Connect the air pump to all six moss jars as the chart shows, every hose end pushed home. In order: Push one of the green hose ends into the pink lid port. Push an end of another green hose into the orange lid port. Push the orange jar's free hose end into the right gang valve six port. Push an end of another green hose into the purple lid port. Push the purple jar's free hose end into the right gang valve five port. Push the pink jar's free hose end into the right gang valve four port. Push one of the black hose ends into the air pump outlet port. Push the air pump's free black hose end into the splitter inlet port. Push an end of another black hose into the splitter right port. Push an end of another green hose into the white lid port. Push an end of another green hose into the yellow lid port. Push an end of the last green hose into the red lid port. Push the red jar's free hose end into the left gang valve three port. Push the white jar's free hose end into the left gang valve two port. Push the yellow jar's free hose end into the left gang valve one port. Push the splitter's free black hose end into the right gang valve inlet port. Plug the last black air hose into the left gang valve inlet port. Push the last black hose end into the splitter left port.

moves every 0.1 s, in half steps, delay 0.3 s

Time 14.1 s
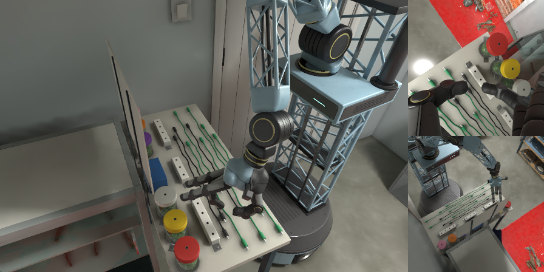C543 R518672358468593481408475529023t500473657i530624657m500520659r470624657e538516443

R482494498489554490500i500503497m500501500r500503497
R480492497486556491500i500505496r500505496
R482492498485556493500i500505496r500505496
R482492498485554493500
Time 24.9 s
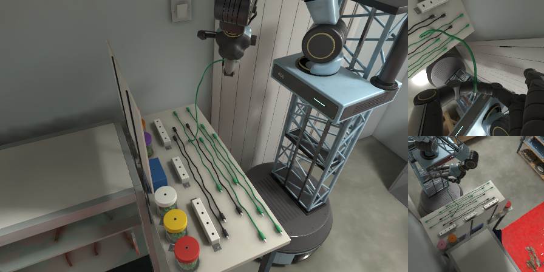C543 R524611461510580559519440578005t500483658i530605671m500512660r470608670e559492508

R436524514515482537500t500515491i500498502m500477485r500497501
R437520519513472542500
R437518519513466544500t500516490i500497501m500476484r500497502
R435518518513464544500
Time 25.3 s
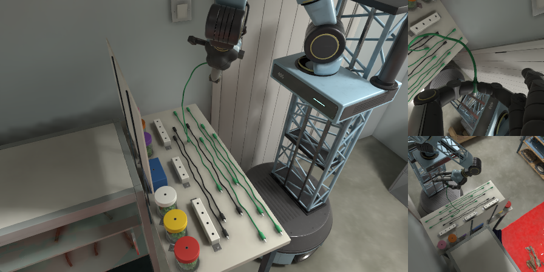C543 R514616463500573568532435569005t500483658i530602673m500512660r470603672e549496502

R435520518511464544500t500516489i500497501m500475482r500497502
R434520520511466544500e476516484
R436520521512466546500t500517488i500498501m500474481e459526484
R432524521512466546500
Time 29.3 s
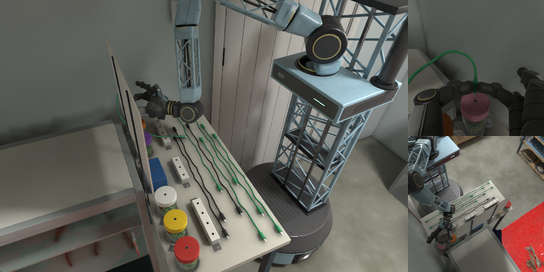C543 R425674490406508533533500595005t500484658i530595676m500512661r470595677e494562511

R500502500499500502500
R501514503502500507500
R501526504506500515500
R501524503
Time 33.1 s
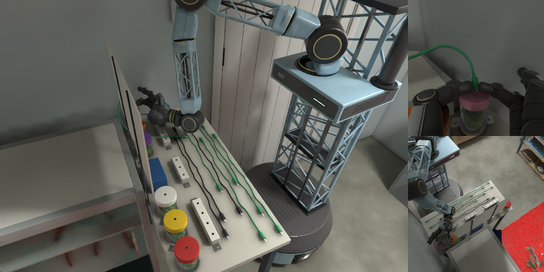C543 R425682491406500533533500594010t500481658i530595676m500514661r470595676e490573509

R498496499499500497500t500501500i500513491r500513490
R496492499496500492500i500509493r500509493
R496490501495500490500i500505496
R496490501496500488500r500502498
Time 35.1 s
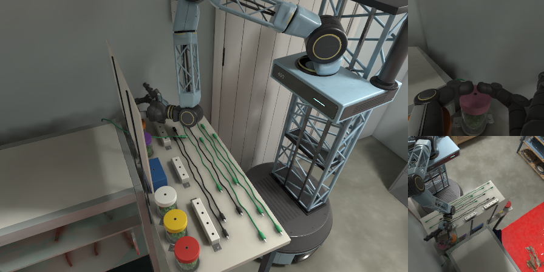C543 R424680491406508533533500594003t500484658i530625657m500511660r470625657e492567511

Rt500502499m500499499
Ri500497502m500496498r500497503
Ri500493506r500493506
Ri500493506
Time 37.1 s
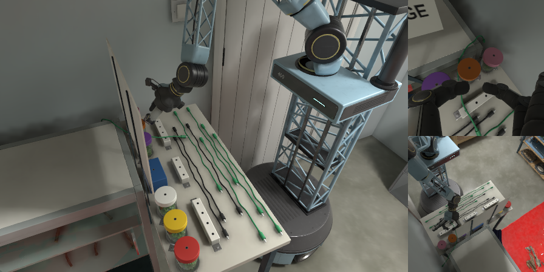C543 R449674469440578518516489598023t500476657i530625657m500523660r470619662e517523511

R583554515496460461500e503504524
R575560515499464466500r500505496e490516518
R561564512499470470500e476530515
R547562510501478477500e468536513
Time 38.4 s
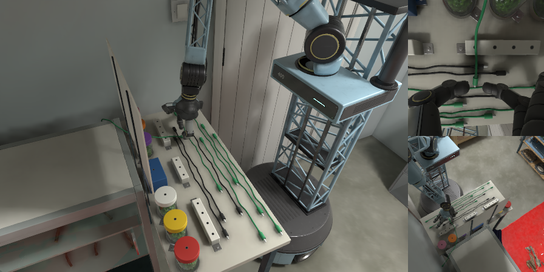C543 R480699471484599499465495594023t500476658i530625657m500523660r470623659e515527518

R497530501500502500500r500503497
R497532501
R498524499
R500514500
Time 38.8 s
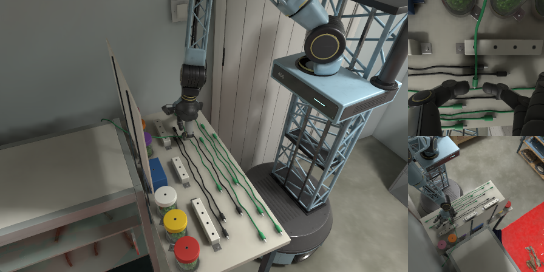C543 R480701471484599499465495594023t500476658i530625657m500523660r470623659e514528518

R500508500
hold
hold
hold
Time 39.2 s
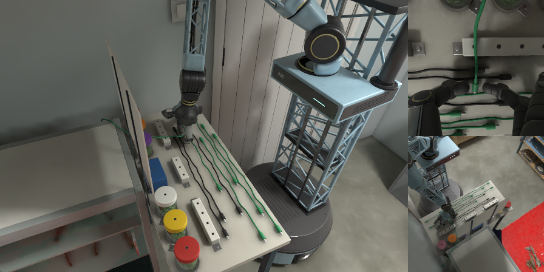C543 R479706471484599499466495594023t500476658i530625657m500523660r470622659e510533518

Rt500503500m500497500r500502498
Rt500505500m500495500
Rm500495500
Rt500504500m500495500r500503497
Rm500495500
Rt500503500m500495500
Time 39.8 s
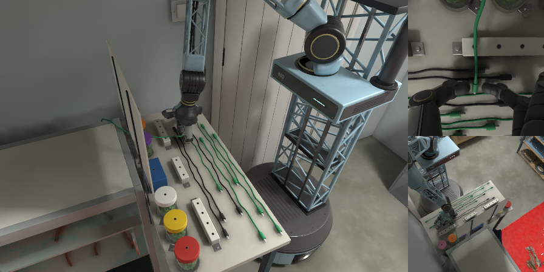C543 R479706471484599499466495594019t500478658i530625657m500520660r470622660e510533518

Rt500503500m500495500
Rt500504500m500495500
Rt500499500m500499500
Rt500502498i500498501m500495497r500503498
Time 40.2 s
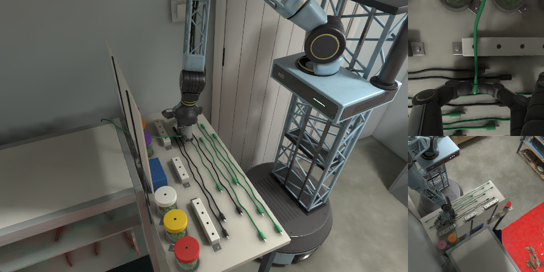C543 R479706471484599499466495594010t500481658i530625657m500514660r470621660e510533518

Ri500497502r500501499
Rt500504498i500496503m500495497
Ri500495504m500494497r500498502
Rt500504498r500496503
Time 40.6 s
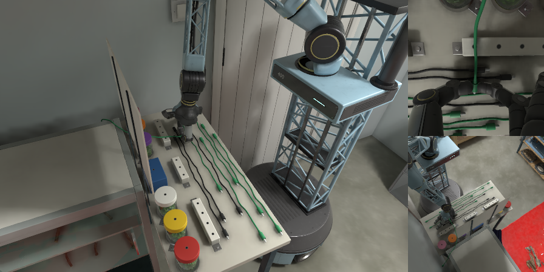C543 R479706471484599499466495594006t500482658i530624657m500512660r470621660e510533518

Rt500505498i500495504m500493497
Ri500496504m500492496
Rt500506497i500496503m500491495r500496503e502490475
Ri500496503m500490495r500495504e503482453
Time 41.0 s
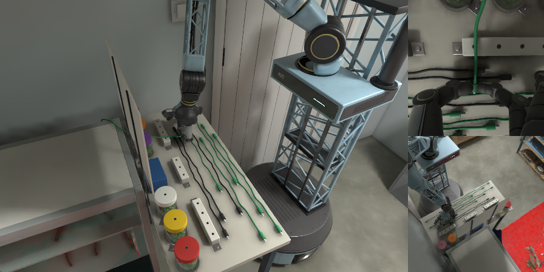C543 R479706471484599499466495594006t500482658i530619661m500512660r470620661e510533518

Rt500507496i500499500m500489494r500495504e504480444
Ri500498501r500496503e504482444
Rt500508496i500497502m500488493e504484444
Re506486445
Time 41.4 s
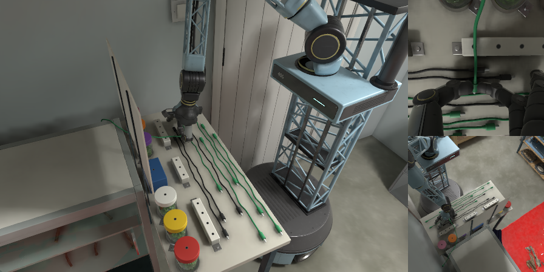C543 R479706471484599499466495594006t500483658i530614666m500512660r470615665e511531513

Ri500497502m500486492r500498501e505488447
Rt500509495i500497502e506488449
Rm500485491r500498501e506490451
Rt500510495i500498502m500484491r500497502e505492453
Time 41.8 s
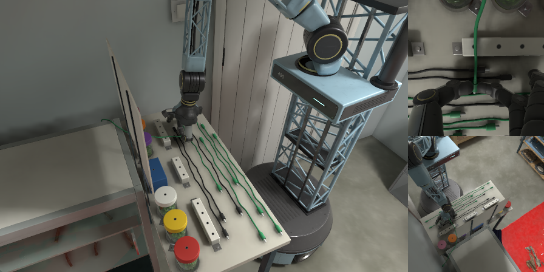C543 R479706471484599499466495594006t500483658i530611667m500512660r470612667e512528502

Re506494458
R500498500t500511494i500497501m500483490r500497502e504494461
Rt500512493i500499500m500482489r500497502e505496466
R498500499i500499500m500481488r500497502e504498470
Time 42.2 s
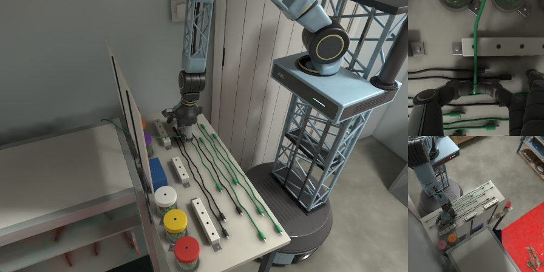C543 R479706471484599499466495594006t500483658i530609669m500512660r470609669e513526493

Rt500513493i500498501m500480488r500497501e505500472
Re504498476
R501500498499500502500t500514492i500496502m500479487r500496502e502498482
Ri500497502m500477485
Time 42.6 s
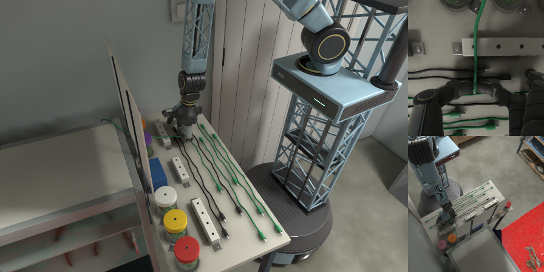C543 R479706471484599499466495594005t500483658i530607670m500512660r470607670e514525486

Rt500515491i500497502r500496502
R500500500e502500488
Rt500516490i500497501m500475484r500495503
hold
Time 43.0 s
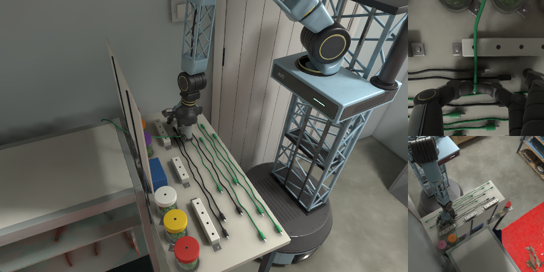C543 R479706471483599499466495594005t500483659i530603672m500512661r470605671e514525482

Rt500517489i500497501m500474482r500495503
Re501500490
Rt500518489i500498501m500472481r500494503
hold
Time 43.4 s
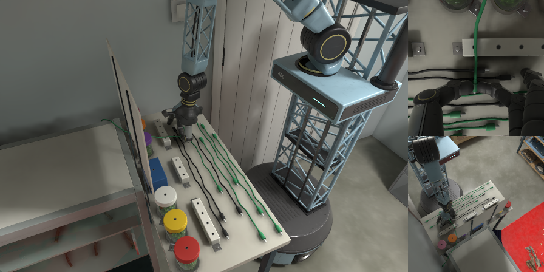C543 R479706471483599500466495594005t500483659i530600674m500512661r470603672e515525480

Rt500519488i500497502m500472480r500493503
hold
Re499502497
hold
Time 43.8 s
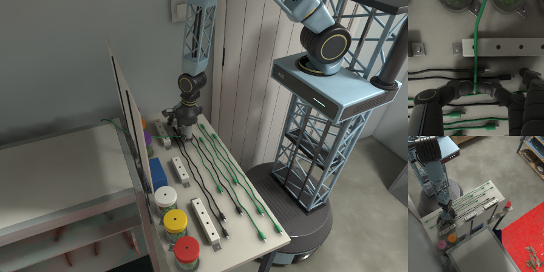C543 R479706471483599500466494594005t500483659i530598674m500512662r470602673e515524477

hold
hold
hold
Re499502502
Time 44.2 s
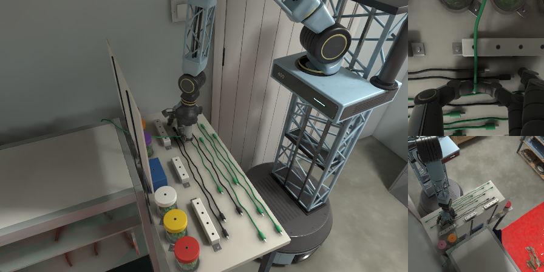C543 R479706471483599500466494594005t500483659i530595676m500512662r470600673e516524476

hold
hold
R499502497
hold
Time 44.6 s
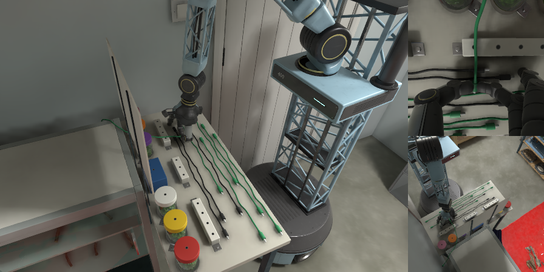C543 R479706471483599500466494594005t500483659i530595676m500512662r470600673e516524475

Re498500506
hold
R501498498
R504478499
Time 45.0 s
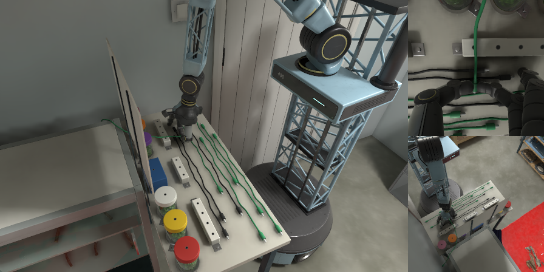C543 R479706471483599500466494594005t500483659i530595676m500512662r470600673e516524474

R509456497500500500500
R518434497503498499500
R525422494506498500500e575436464
R537414491509498499500
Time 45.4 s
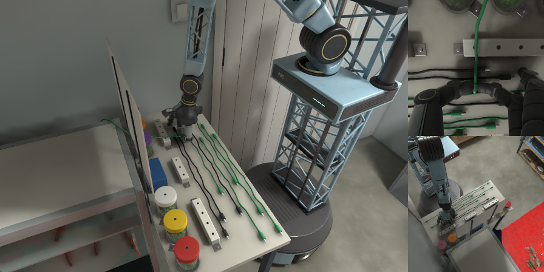C543 R480705471483599500466494594005t500483659i530595676m500512662r470597675e517523474

R546406488513496500500
R553406486513496500500e612432449
R553420486513496498500e603444463
R552422490515496499500e605446476
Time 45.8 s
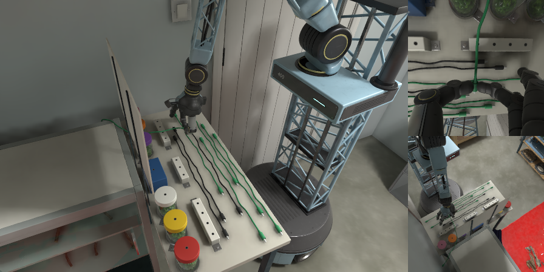C543 R484690470484599503465491593005t500483659i530595676m500512662r470596675e531511468

R555420487515496499500e606448493
R557418487515496499500e605452508
R553420488515496499500e602456515
R553420488515496499500e601460525
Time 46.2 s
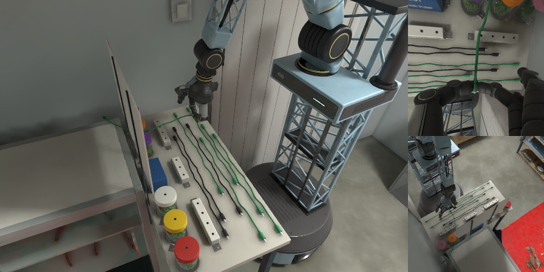C543 R495672468483598511462483591005t500483659i530595676m500512662r470596676e554498461

R555420487515496499500e599464539
R559418488517496499500e592468554
R561418489517498499500
R558416486515498501500
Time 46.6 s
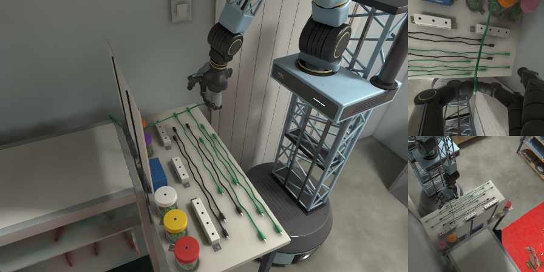C543 R506655466482596520459474588005t500483660i530595676m500512662r470596676e575488465

R555420487515496499500
R554420489515496499500
R557418487515496499500
R557418487515498501500
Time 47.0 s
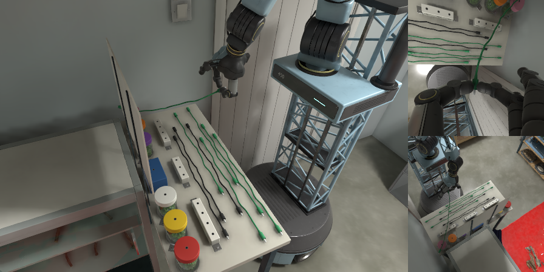C543 R518638464481593530458465583004t500484660i530595676m500511661r470595676e594482478

R557418487515498501500
R553422486515498501500
R551426486513498498500
R546434488513498498500
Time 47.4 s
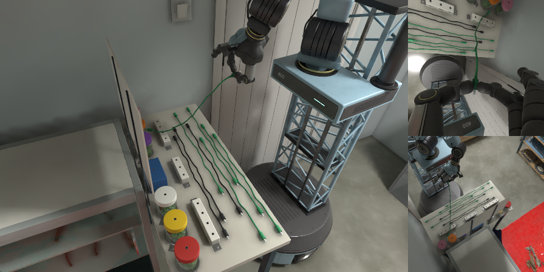C543 R530621462478590538456456578004t500484660i530595676m500511661r470595676e606480494

R541442491511500499500
R532452492509500499500
R526462492507500498500
R516478495
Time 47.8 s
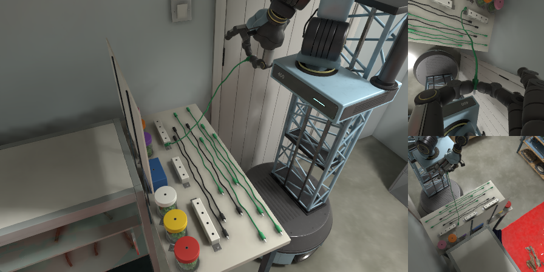C543 R540605460476586546455449573004t500484660i530595676m500511661r470595676e613481506

R507492498503500499500
Rt500519486i500499500m500473481r500499501
Rt500516489i500497501m500477486r500497502
Rt500512492i500495502m500483490r500494503
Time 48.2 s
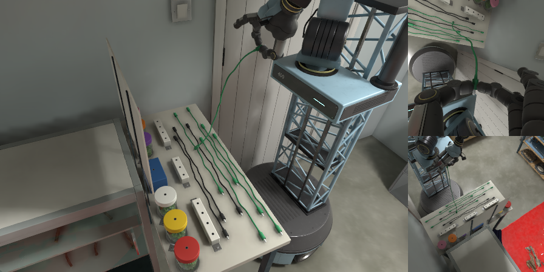C543 R546597458476584549455445571004t500484660i530595676m500511661r470595676e616481510

Rt500511493i500497501m500485492r500496501
Ri500499500r500499500
Ri500502499m500485491r500502499
hold
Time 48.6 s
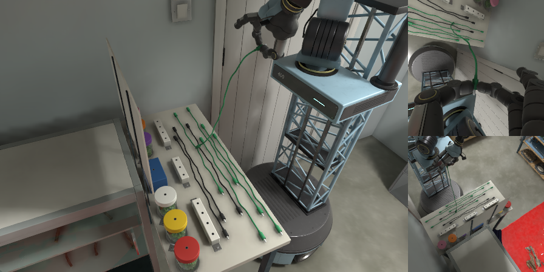C543 R546597458476583550455445570004t500484660i530593677m500511662r470593677e615481509

Rt500510493i500503499m500484490r500503499
hold
hold
hold
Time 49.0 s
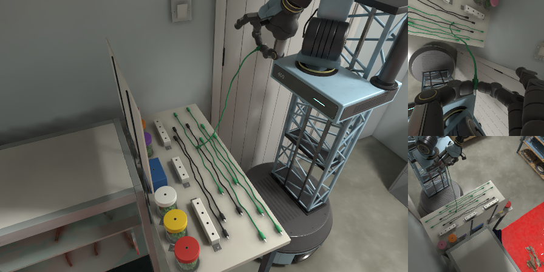C543 R546597458476583550455445570004t500484660i530592677m500512662r470592677e615481509

hold
hold
hold
hold
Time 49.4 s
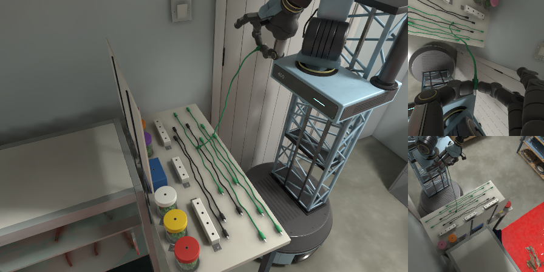C543 R546597458476583550455445570005t500484659i530594676m500512662r470594677e615481509

hold
hold
hold
hold
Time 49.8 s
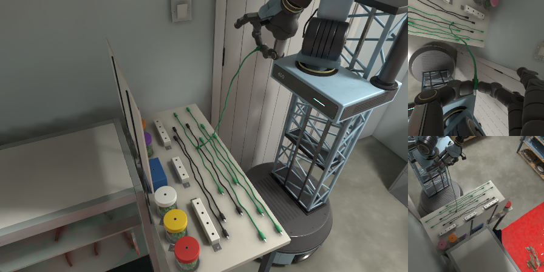C543 R546597458476583550455445570005t500484659i530594676m500512662r470594677e615481509

hold
hold
R478512503494500500500
R456524506486498497500
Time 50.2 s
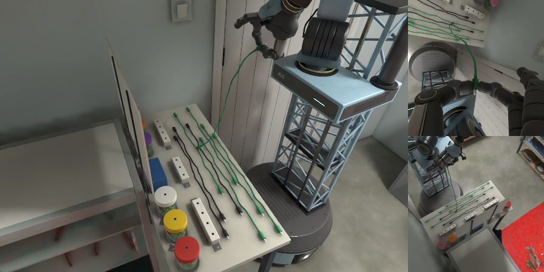C543 R546597458476583550455445570005t500484659i530594676m500512662r470594677e615481509

R435538512478498497500m500482488
R422544514472498497500t500512492m500480486
R412550517467498497500t500514491m500477485
R403554518467498497500t500516490m500475483
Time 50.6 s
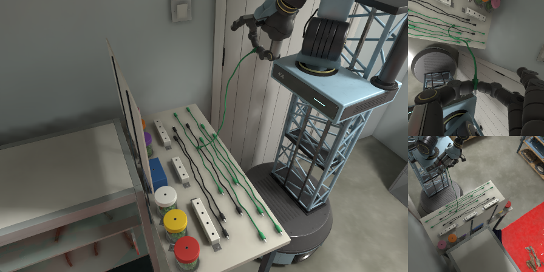C543 R542599459477586546454449572005t500484659i530594676m500512662r470594677e615481509

R403556518466498501500t500517489m500473480
R403556520466498506500t500519487m500470478
R404554523468500513500
R405552525472500520500
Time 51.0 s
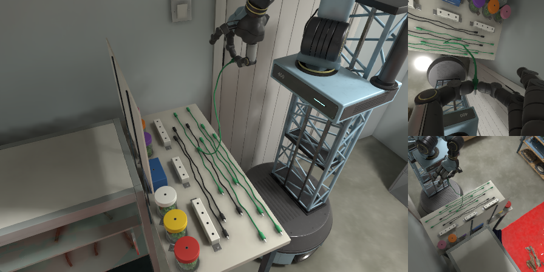C543 R524610461480594527452466581004t500484659i530594676m500512662r470594677e612481504

R409550526477500530500
R417546527480500533500
R444532521487502527500
R468518515492502516500
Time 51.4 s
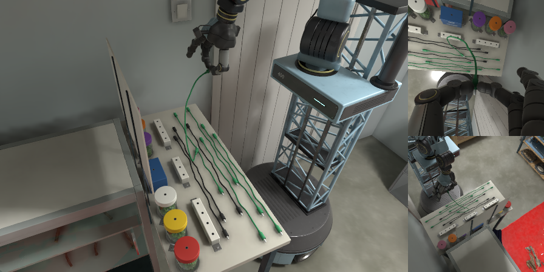C543 R504622465475596506453482586004t500484660i530594676m500512662r470594677e604480495

R483510507496500511500
R485510506497500509500
R484510505497500508500
R483508507497500508500
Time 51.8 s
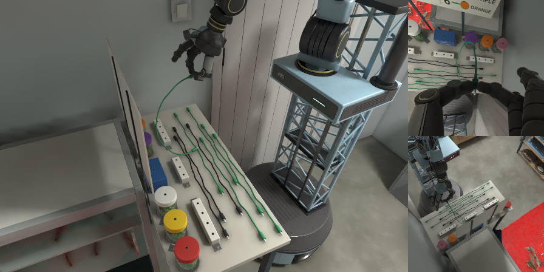C543 R491629469459591497457483588004t500484660i530594676m500512662r470594677e597481488

R485508508497500508500
R485510506497500508500
R485510506497500508500
R485508506497500508500
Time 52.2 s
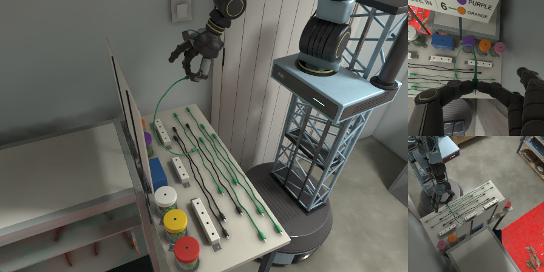C543 R488630470454589496457482589004t500484660i530594676m500512662r470594677e594481486

R485508506497502508500
R485508506497502508500
R486508504498500506500
R487506506498500506500
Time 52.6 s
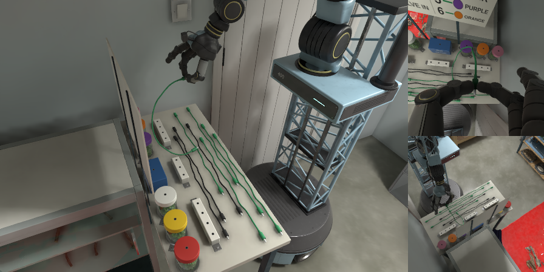C543 R485632471449586494458482589004t500484660i530594676m500512662r470594677e591482485

R487506506497500508500
R489508503497500508500
R488508504498500506500
R488508504498500506500
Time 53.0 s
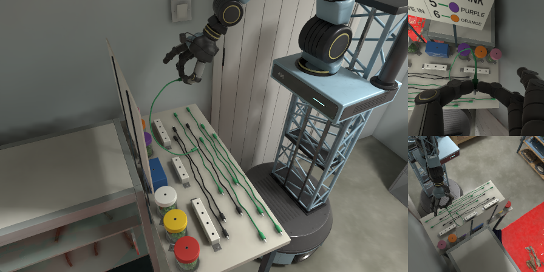C543 R482634472446584493460481590004t500484660i530594676m500512662r470594677e587482485

R488508504498500506500
R488508504498500506500
R486508504497500508500
R486508504497500508500
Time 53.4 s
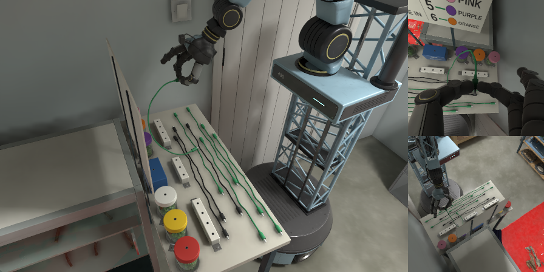C543 R479635473442581492461481590004t500484660i530594676m500512662r470594677e584483485

R472518509496500513500e453512501
R450530517492500523500
R433542524490502530500
R429544523489504532500e371550501
